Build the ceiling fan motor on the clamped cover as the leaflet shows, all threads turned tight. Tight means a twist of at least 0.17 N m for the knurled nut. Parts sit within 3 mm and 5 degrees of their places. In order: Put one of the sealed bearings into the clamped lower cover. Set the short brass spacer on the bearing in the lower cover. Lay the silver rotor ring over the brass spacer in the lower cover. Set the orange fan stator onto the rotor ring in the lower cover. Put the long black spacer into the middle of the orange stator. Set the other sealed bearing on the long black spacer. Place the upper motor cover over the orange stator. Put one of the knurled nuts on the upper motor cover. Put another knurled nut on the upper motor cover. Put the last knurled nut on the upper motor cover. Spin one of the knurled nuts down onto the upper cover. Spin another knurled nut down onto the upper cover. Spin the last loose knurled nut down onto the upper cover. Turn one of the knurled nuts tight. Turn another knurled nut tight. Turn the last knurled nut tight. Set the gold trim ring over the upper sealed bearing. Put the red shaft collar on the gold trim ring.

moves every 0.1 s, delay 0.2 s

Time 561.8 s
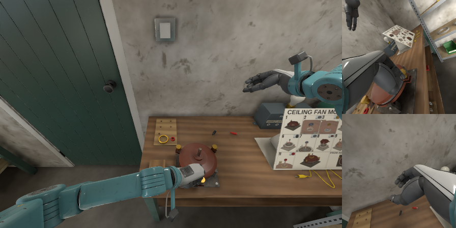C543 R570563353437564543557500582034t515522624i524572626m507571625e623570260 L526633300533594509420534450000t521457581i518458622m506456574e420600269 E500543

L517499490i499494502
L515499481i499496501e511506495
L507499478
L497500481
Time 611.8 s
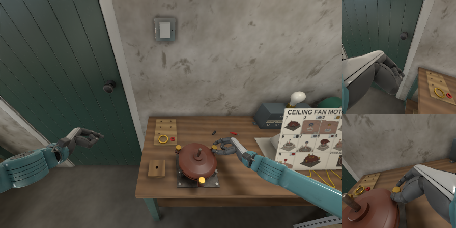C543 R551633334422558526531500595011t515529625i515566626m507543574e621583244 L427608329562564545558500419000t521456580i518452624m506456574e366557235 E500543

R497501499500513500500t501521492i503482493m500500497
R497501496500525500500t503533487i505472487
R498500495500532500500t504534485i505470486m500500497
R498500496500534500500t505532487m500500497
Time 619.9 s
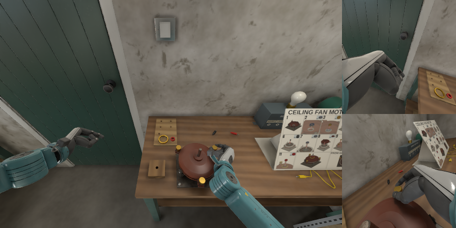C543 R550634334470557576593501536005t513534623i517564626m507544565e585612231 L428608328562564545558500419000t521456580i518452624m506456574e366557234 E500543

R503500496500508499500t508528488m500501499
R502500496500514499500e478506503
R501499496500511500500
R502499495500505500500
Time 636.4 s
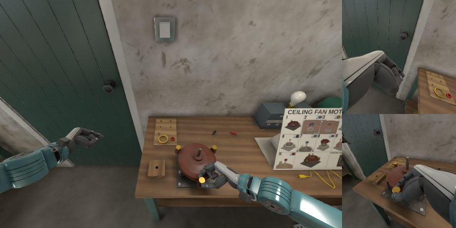C543 R530633298429571497495500600008t514530624i516563625m507545563e617591224 L427608329562564545558500419000t521456580i518452624m506456574e366557235 E500543

R498500496500529500500
R499500497500523500500
R499500499500513500500t507531487
hold
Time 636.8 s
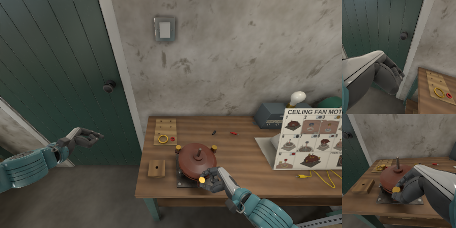C543 R530633297433570524535500594008t513530624i516563625m507545563e594603202 L427608329562564545558500419000t521456580i518452624m506456574e366557235 E500543

hold
R499500500
Rt505524491i504476490
Rt502508498i501491498
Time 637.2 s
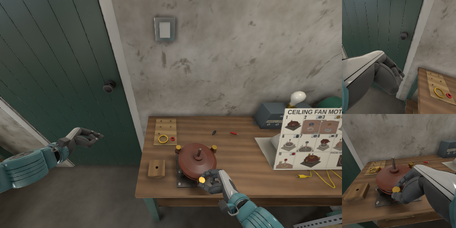C543 R530633297435571529541500591009t514530624i515563625m507545563e592604200 L427608329562564545558500419000t521456580i518452624m506456574e366557235 E500543

Rt500499500i500501500
Rt500499500i500501500
Rt500498500i500501500
Ri500501500
Rt501495500i500505500m500500502
Ri500506499
Rt501496500i500504499m500498507
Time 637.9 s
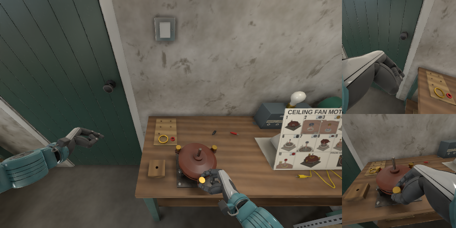C543 R530633298435570529541500591013t513527624i515566626m507545563e591604200 L427608329562564545558500419000t521456580i518452624m506456574e366557235 E500543

Rt501499500m500498508
R500500500m500499507
R500499500i500502501m500501505
R500499500500497500500m500500502
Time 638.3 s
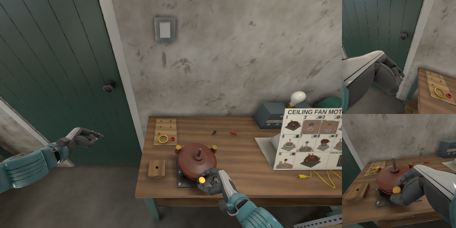C543 R530633298435571529541500591018t514523624i515570625m507543570e591604200 L428608329562564545558500419000t521456580i518452624m506456574e366557235 E500543

R500499502500483500500m500501502e533490523
R500500504500468500500e560478549
R501500506500464500500e568466564
R501500505500467500500i499501500e558459568
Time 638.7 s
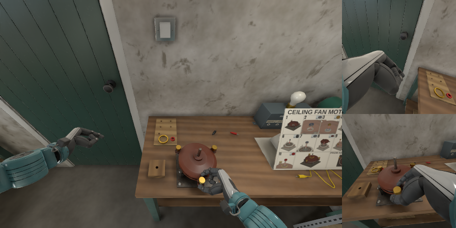C543 R530633297433571523532500595019t515523624i515571625m507543574e597602204 L428608329562564545558500419000t521456580i518452624m506456574e366557235 E500543

R501499504500470500500e543456567
R502500504499472500500e529458562
R503500505499475500500e516467551
R503500505500476500500i500499500e503484536
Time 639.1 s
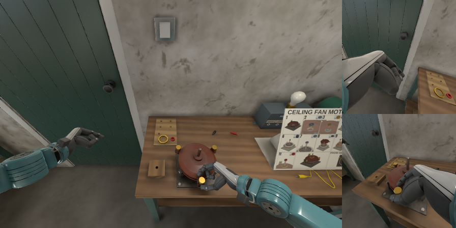C543 R529633298431571486480500598019t515523624i515571625m507544574e622583237 L428608329562564545558500419000t521456580i518452624m506456574e366557235 E500543

R500500504500476500500e493501525
R497500504500469500500e483513527
R496500504500460500500
R495499505500455501500
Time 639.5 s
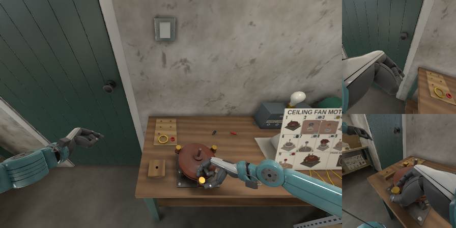C543 R530633299441571462447501585019t515523624i515570625m507544574e620582250 L427608329562564545558500419000t521456580i518452624m506456574e366557235 E500543

R494498503500455501500
R496498501500468500500
hold
R501500499500497499500
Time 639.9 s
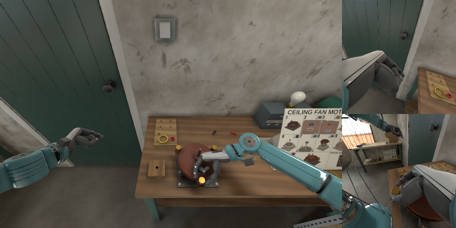C543 R529633299468570437410500544019t515523624i515570625m507544574e608587264 L427608329562564545558500419000t521456580i518452624m506456574e366557235 E500543

hold
hold
hold
R500502500i500498500
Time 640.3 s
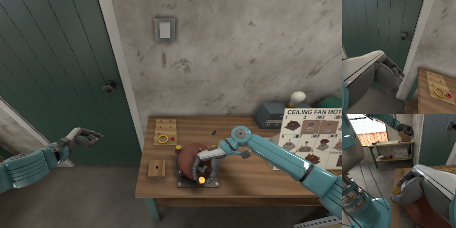C543 R529633299477571433405500533019t515523624i515570625m507544574e604587269 L427608329562564545558500419000t521456580i518452624m506456574e366557235 E500543

Rt500504501i500495500
R500502500i500495500
Rt500504500i500494500
R500501500t500506500i500494500
